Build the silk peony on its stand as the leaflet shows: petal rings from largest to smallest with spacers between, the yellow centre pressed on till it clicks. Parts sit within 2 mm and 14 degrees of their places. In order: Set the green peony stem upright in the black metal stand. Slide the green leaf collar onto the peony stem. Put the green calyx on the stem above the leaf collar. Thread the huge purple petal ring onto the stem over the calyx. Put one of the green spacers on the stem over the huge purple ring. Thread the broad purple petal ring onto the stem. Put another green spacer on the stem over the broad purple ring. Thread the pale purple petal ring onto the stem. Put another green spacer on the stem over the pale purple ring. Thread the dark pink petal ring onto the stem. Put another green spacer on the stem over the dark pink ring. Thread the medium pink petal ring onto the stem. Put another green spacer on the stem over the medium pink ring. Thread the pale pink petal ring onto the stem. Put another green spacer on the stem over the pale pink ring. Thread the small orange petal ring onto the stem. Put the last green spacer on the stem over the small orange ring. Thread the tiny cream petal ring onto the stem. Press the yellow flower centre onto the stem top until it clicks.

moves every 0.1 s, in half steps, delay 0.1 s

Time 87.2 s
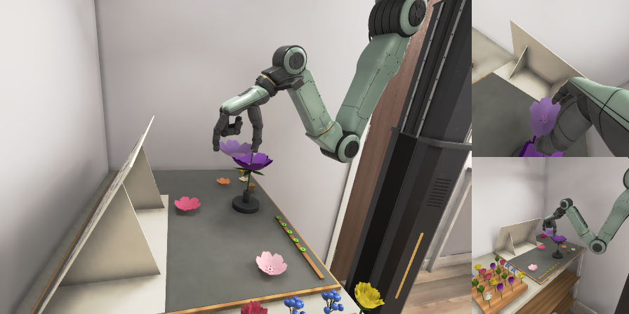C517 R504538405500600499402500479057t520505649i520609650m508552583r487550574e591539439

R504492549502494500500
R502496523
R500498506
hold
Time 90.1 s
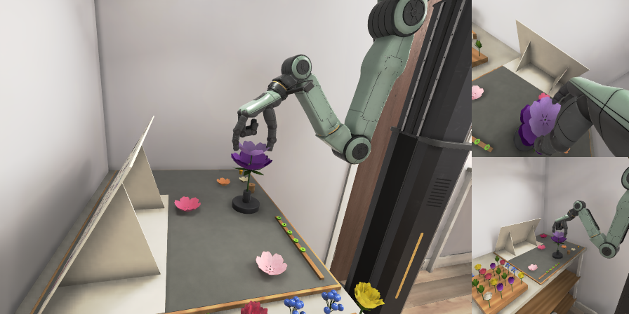C517 R517541418503600492403501474056t520505648i519609649m508552583r487550574e605542446

hold
hold
hold
R500512502
R500522502
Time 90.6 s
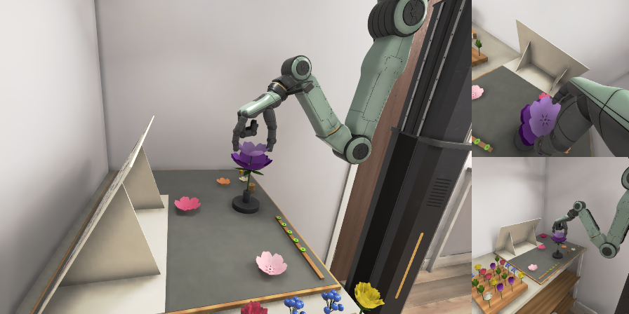C517 R517541418503600492403501474056t520505648i519609649m508552583r487550574e606542446

R500524502
R499518504t499505500i500495500
R500512502t500502500i500498500
Rt500499500i500501500
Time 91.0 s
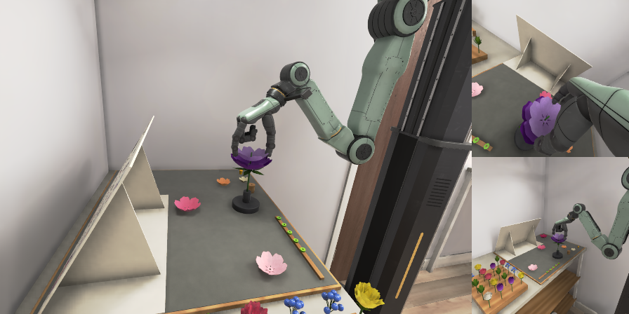C517 R517546418503600492403501474057t520505648i519609649m508552583r487550574e609542447

R500500500
Rt500499500i500501500
Rt500499500i500501500
Rt500497500i500503500
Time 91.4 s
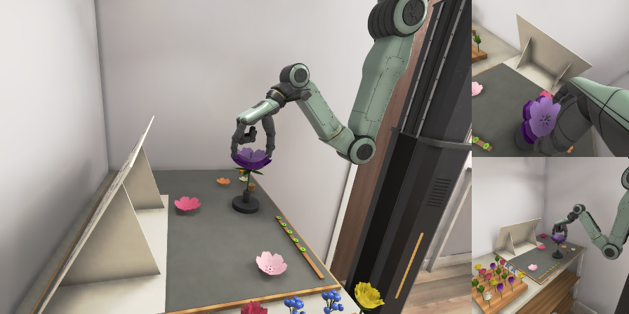C517 R517546418503600492403501474059t520504648i519611649m508552583r487550574e610543447

Rt500493500i500506500m500500502r500499502
Rt500495500i500504500m500500504r500499504
Ri501501500m500500505r500499505
R500498500m500500504
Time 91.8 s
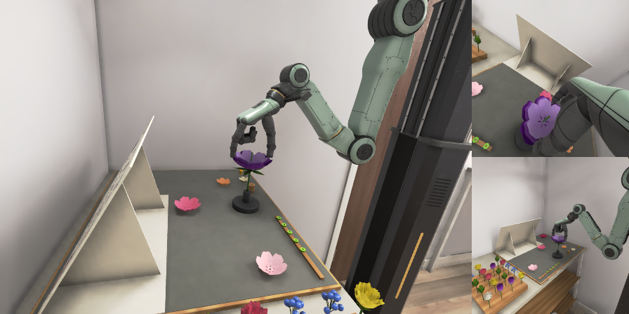C517 R517546418503600492403501474067t520498648i519616649m508552585r487549575e610543447

R500484498m500500503r500500502
R503468495
R508466484502500500500r500500501
R515476467t500504500i500495500
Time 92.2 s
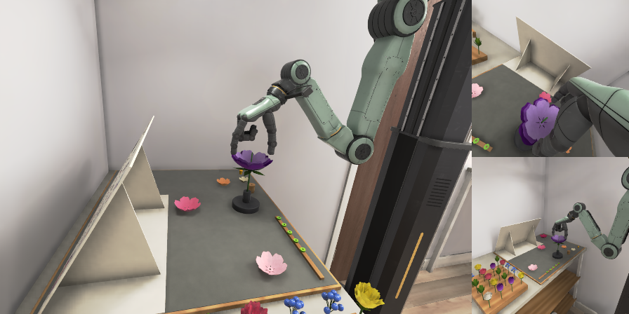C517 R517543418503600492403501474067t520498648i520615649m508552589r487549579e607542447

R525496449502498500500t500507500i500492500
R535516435504498501500t500510500i500489500
R543536426t500510500i500489497
R546550423502500500500t500510495i500489491
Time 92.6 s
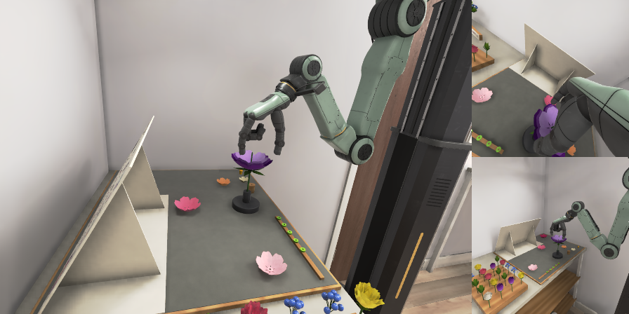C517 R522542407502600494403501474056t520504648i520607649m508552589r487549580e608542446

R548558425502500500500t501511487i501490486
R547562429502500500500t501510484i502491484
R548564432502500500500i502491490
R548566432501500502500t501506491i501491495
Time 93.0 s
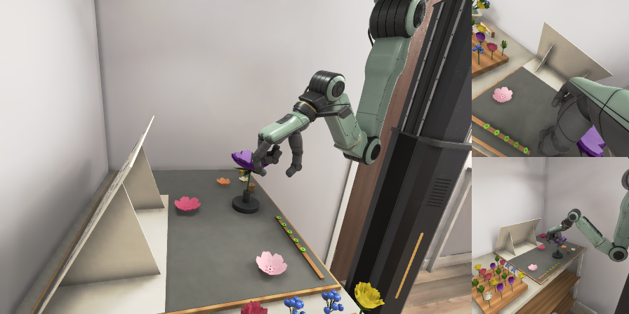C517 R533554391502600497403501474034t521519637i521592635m508552589r487549580e617543449

R548566432502500500500t501508495i501490499
R546566433502500500500t501510497
R542566438t500509499
R535562449500500500500t500506500i500496500
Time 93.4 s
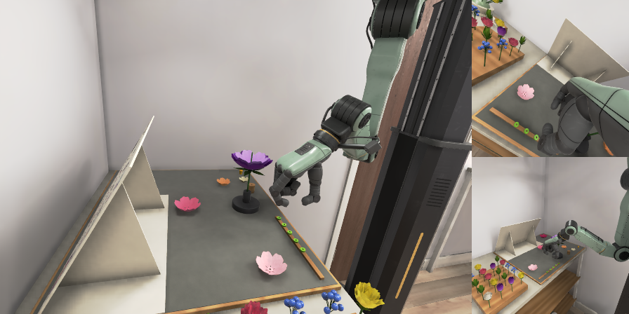C517 R543568376501600500403500475020t522527629i523580630m508552589r487549580e618543453

R522554468500500500500t500506500
R510542484t500497500m500500499r500500499
R503524495t500497500i500499500m500501500r499500500
Rt500499500r499500500
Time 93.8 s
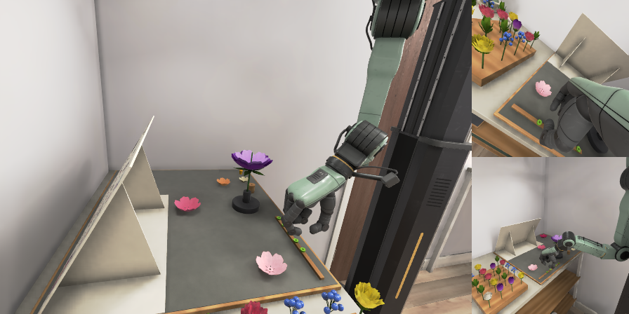C517 R548580368500600500403500475011t522534629i523577630m508552589r487549580e618543453

Rt500503500m500500501r500500501
Rt500504500
R502502500t500501500i500498500r501500500
R500514500t500501500i500499500
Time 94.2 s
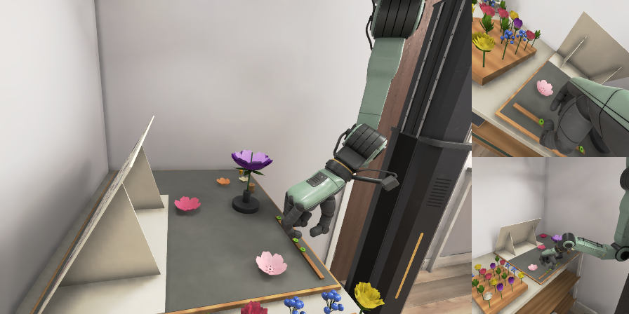C517 R548581368500600500403500475011t522534629i523577630m508552589r486549580e618543453

R500526502
R500534502t500502499i500499499m500500498r500500498
R500536502t500501500i500501500m500501500r499500500
R500530500t500501500
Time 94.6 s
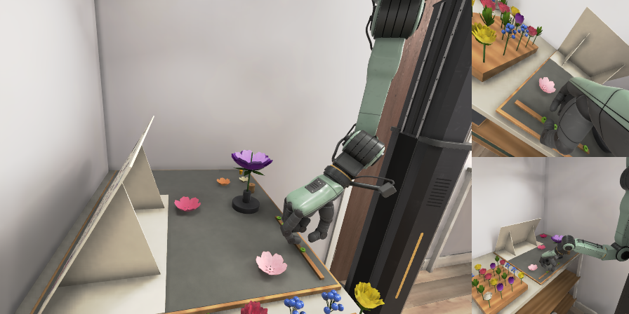C517 R549586368500600500403500475009t522535628i524575630m508552589r487549579e619542454

R500522500m500500501r500500501
R500510500
hold
hold
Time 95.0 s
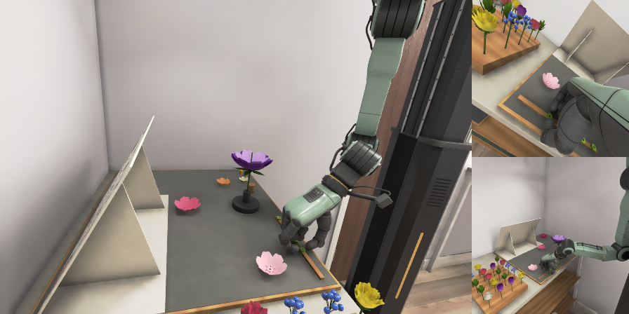C517 R549591368500600500403500475009t522536628i524576630m508553589r487549580e619542455

Rt500503500i500497500
Rt500504500i500495500
hold
Ri501495500
Rt500501500i501495500
